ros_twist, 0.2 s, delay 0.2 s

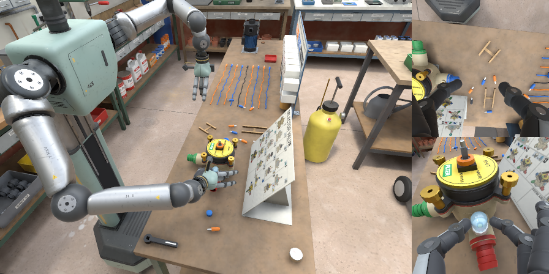R 579 -54 108, 16 85 -51, 98 -18 1, 27, tips 0 -23 144, 23 87 141, 0 22 146, -23 87 140. L 456 301 284, 0 0 -100, -1 100 0, 57, tips 0 38 145, 23 -103 129, 0 -36 147, -23 -103 129. Base. Camera 725 -681 857, -21 73 -65, 97 23 -5

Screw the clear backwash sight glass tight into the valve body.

right_twist: {linear: {x: 0.012, y: -0.003, z: 0.004}, angular: {x: 0.01, y: 0.03, z: 0.44}}
right_gripper: {position: 0.020}
right_thumb: {thumb_x: 0.000, thumb_y: 0.012, thumb_z: -0.005}
right_index: {index_x: 0.000, index_y: -0.001, index_z: -0.003}
right_middle: {middle_x: 0.000, middle_y: -0.010, middle_z: 0.000}
right_ring: {ring_x: 0.000, ring_y: 0.000, ring_z: -0.003}
left_twist: {linear: {x: 0.001, y: 0.004, z: -0.001}, angular: {x: 0.00, y: 0.00, z: 0.00}}
left_gripper: {position: 0.057}
left_thumb: {thumb_x: 0.000, thumb_y: 0.000, thumb_z: 0.000}
left_index: {index_x: 0.000, index_y: 0.000, index_z: 0.000}
left_middle: {middle_x: 0.000, middle_y: 0.000, middle_z: 0.000}
left_ring: {ring_x: 0.000, ring_y: 0.000, ring_z: 0.000}
cmd_vel: {linear: {x: 0.000, y: 0.000}, angular: {z: 0.00}}
